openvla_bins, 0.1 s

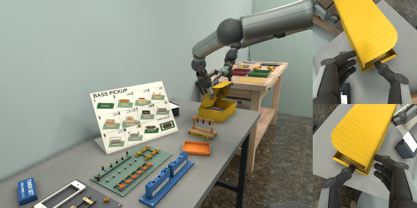R 432 -109 1442, -33 93 -17, -94 -33 1, 44, tips 0 -32 145, 23 30 147, 0 30 147, -23 30 146. L 309 -59 1293, 38 63 68, 34 59 -74, 45, tips 0 33 145, 23 -29 146, 0 -30 147, -23 -30 146. Base. Camera 516, -4 -95 -31

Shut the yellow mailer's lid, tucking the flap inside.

133 134 125 131 119 128 95 128 126 128 128 130 128 128 130 128 128 129 128 133 134 126 132 132 134 93 128 130 128 128 126 128 128 126 128 128 126 128 128 128 128
